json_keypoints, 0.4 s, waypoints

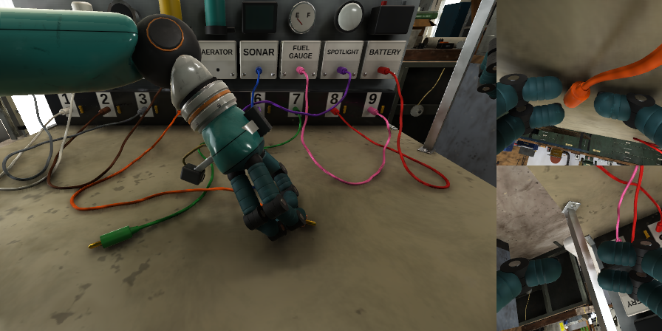R 501 -345 130, 68 0 -74, 28 93 25, 25, tips 0 -21 129, 12 21 131, -12 21 131. L 402 -57 6, -27 -62 -74, 96 -22 -16, 21, tips 0 19 129, 12 -20 129, -12 -18 131. Base. Head 0 29. Camera 191 0 192, 88 0 -48, 0 -100 0
{"right": {"points": [419.6, -344.8, 218.5, 494.5, -365.9, 124.5, 506.9, -324.1, 135.8], "thumb": [0.0, -21.4, 129.4], "index": [11.5, 20.7, 130.6], "middle": [-11.5, 20.7, 130.7]}, "left": {"points": [434.5, 17.1, 95.4, 422.0, -61.3, 3.1, 382.4, -52.1, 9.8], "thumb": [0.0, 19.4, 129.2], "index": [11.5, -19.6, 129.3], "middle": [-11.5, -18.1, 130.6]}, "base": [0.0, 0.0, 0.000], "head": [-0.001, 0.499]}

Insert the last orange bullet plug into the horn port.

{"right": {"points": [419.9, -344.8, 218.6, 494.8, -365.8, 124.5, 507.2, -324.1, 135.8], "thumb": [0.0, -21.8, 129.5], "index": [11.5, 21.3, 130.6], "middle": [-11.5, 20.9, 130.8]}, "left": {"points": [435.0, 17.1, 92.5, 418.2, -60.1, 0.9, 388.3, -53.3, 5.9], "thumb": [0.0, 14.9, 129.1], "index": [11.5, -15.7, 130.3], "middle": [-11.5, -10.4, 130.6]}, "base": [0.0, 0.2, 0.000]}
